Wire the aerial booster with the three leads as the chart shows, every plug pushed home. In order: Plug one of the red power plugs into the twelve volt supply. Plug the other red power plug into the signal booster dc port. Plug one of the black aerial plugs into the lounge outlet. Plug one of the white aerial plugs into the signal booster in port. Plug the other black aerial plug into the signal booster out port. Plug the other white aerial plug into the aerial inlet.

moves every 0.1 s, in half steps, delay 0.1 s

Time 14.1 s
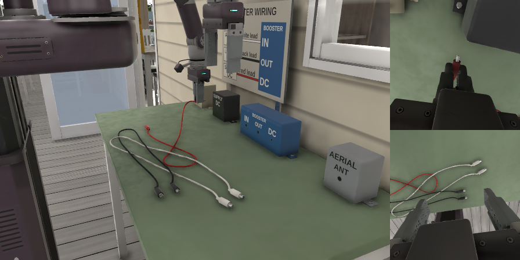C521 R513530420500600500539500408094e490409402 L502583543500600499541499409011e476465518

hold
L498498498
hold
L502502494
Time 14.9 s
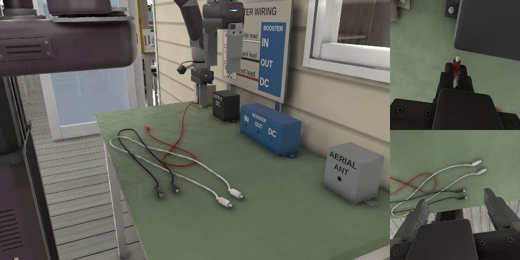C521 R513530420500600500539500408094e490409402 L505585540500600500539500408011e478466516

L520518468
L520512476
L518508486
L516502496
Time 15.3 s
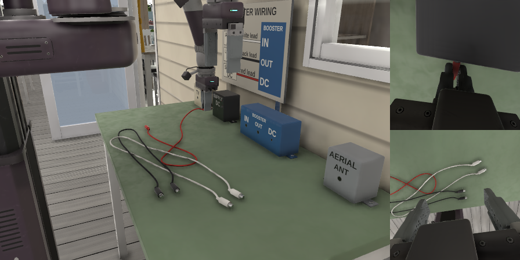C521 R513530420500600500539500408094e490409403 L509589534500600500539500408011e482470512

L512500502
L510498502
L510496504
L510496504
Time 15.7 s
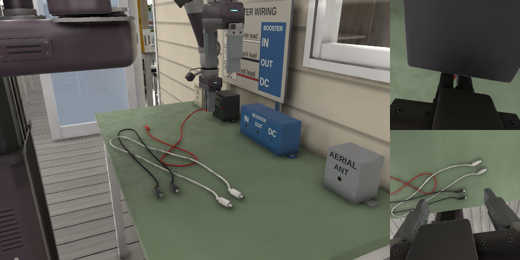C521 R513530420500600500539500408094e490409402 L512589534500600500539500408011e483472512

L510498504
L510496504
hold
hold
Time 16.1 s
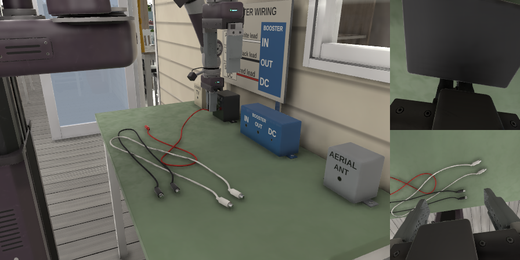C521 R512530420500600500539500408094e490409402 L513589534499600500539500408011e483473512

L508498504
L512498504
L514498506
L516498506
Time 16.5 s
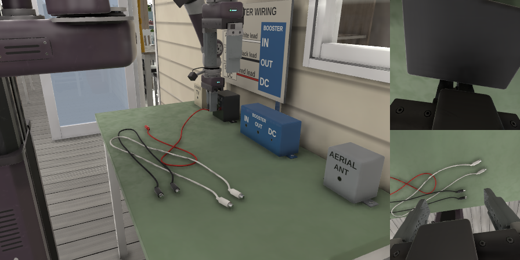C521 R512530420500600500539500408094e490409403 L514589534499600500539500408011e484473512

L518498508
L522498508
L522498510
hold
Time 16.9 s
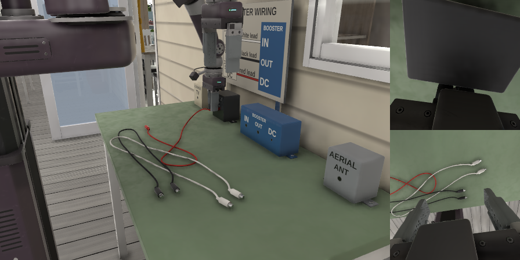C521 R512530420500600500539500408094e490409403 L515589535498600499539500408011e484475512

hold
L506498502500500498500
L500498500500500498519
L498498498
L496498498500500500500
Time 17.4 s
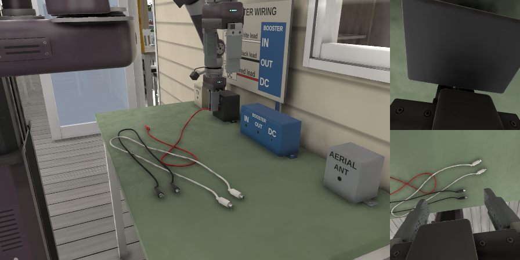C521 R513530420500600500539500408094e490409403 L515589535499600499539500408019e484474512

hold
hold
hold
hold
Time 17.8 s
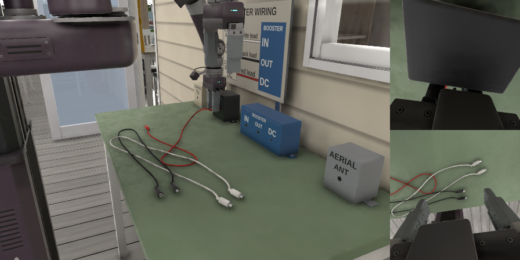C521 R513530420500600500539500408094e490409402 L515589535499600499539500408030e484474512

hold
R514510472 L482478490
R530522444 L462458482500496500500
R544534420 L452456478500480500500
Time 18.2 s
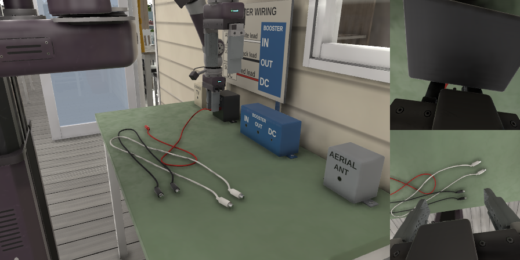C521 R514531418500600500539500408094e491410402 L514588534498600499539500408030e483472512

R552540406 L446468474500462500500
R558544396 L438480472500450500500
R562544392 L434488472500444500500
R562546390 L432494470500444500500
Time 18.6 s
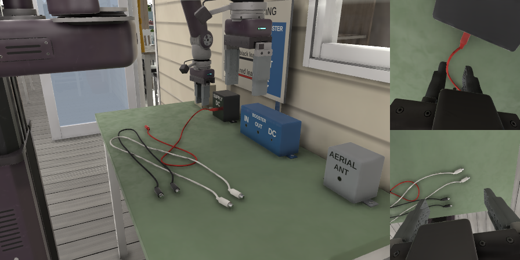C521 R525539400499600501539501408094e504416393 L503581529499600499559500419030e480460511

R560546392 L430498470500444500500
R554542400 L430500470500444500500
R548536410 L430500470500444500500
R538528428 L430500470500446500500
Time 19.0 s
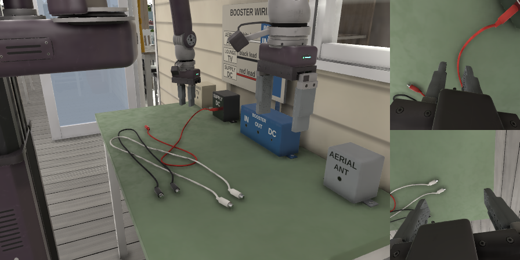C521 R538549379499600501539502408094e516425378 L489581523500600500587500450030e475455512

R530520446 L430502472500446500500
R516510470 L430506472498444500500
R504502488e506506496 L430508470498444500500e436510470
Re504500500 L432512470500446500500e432516464
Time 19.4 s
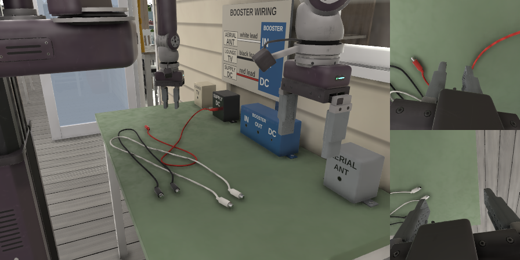C521 R545554368500600501539501408094e520431370 L474581517500600500599500489030e468454511

Re504500502 L434516470500448500500e440518470
L440522472500452500500
L448524478500458502500
L460520482500466502500
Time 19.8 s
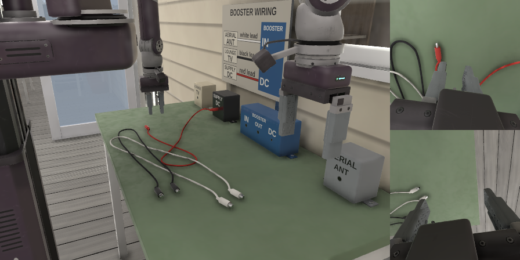C521 R545553367500600500539500408094e520431370 L462585512501600501596499527030e455458504

L470516486500476500500
L482508494500486500500
hold
hold
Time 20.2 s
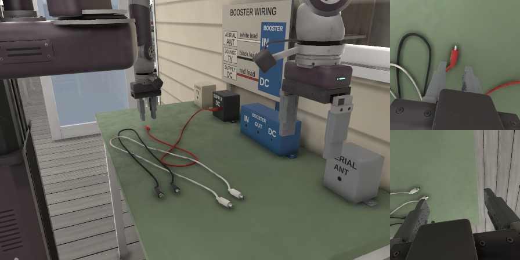C521 R545554367500600500539500408094e520431370 L455588509500600500589500545030e450461502

hold
hold
hold
R496498500 L498498498
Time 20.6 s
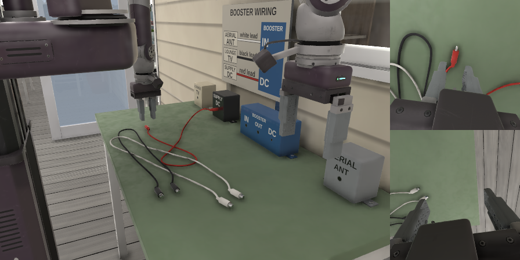C521 R545554367500600500539500408094e520431370 L455588509500600500589500545030e451461503

R496496500
hold
R498498500
hold
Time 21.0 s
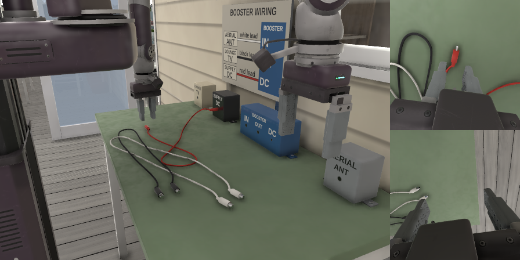C521 R545553367500600500539500408094e520431370 L455588509500600500589500545030e451461503

hold
L496516502500504500500
L494534506500508500500
L494534506
L496526502500502498500
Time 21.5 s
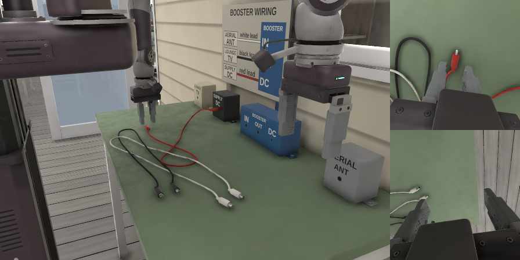C521 R545553367500600500539500408094e520431370 L455593509499600500591501542030e451465504

L498520500e502520504
L498516498500500498483e508518510
L500512500
L500508500
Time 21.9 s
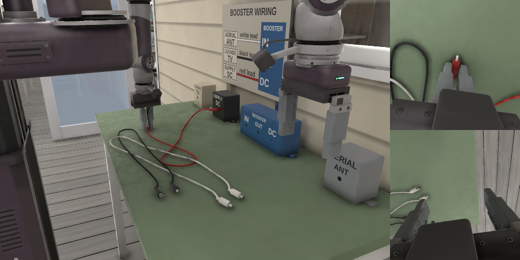C521 R545553367500600500539500408094e520431370 L455597510500600500591500542013e451470505

L498504500
hold
hold
L498498500500500500487
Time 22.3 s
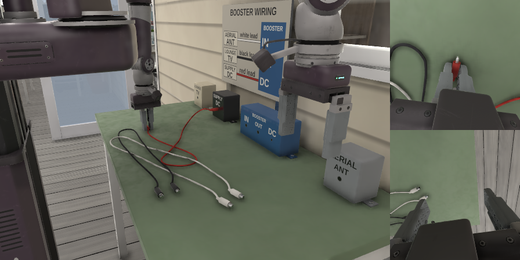C521 R545553367500600500539500408094e520431370 L455598510500600500591500542013e451471505

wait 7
L498500500
hold
hold
hold
Re500500502 L506470496500504500500e514470504
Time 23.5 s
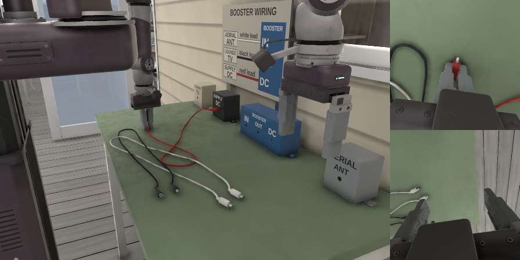C521 R545553367500600500539500408094e520431370 L454598510500600500591500542010e451471505

Re498500500 L516438490500510500500e526440502
Re496500500 L540426476500528500500e546426486
Re496502500 L564434460500546500500e566436470
L588456446498556500500
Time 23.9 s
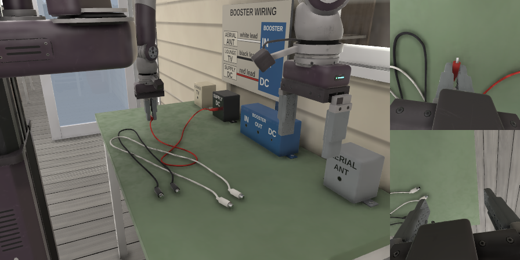C521 R544553368500600500539500408094e520431370 L461586506500600501596500529010e456461504

L602482436498560500500
L608498434498560500500
L606500434500560500500e554510428
Re494504500 L608500434500562500500e548514432
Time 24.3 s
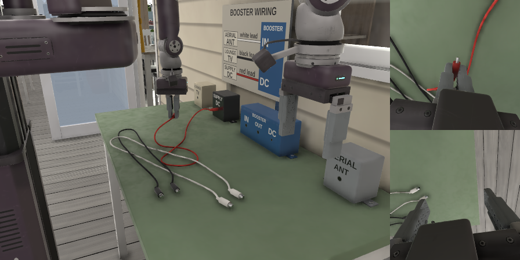C521 R545553367500600500539500408094e519431370 L483583494499600500599501486010e470456491

L608500430498562498500
L610498430498562498500
L610500432498560498500
L612500432498560498500
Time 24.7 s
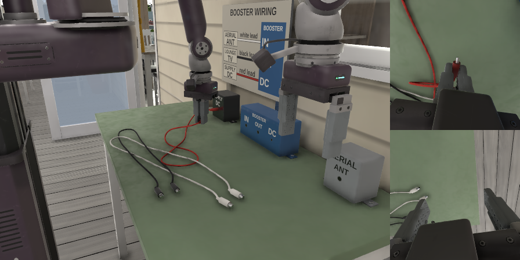C521 R545553367500600500539500408094e518431370 L506583480499600501583501445010e480460477

L610500434498560498500
L600498440498556498500
L586498446498550498500
L570498456500540498500
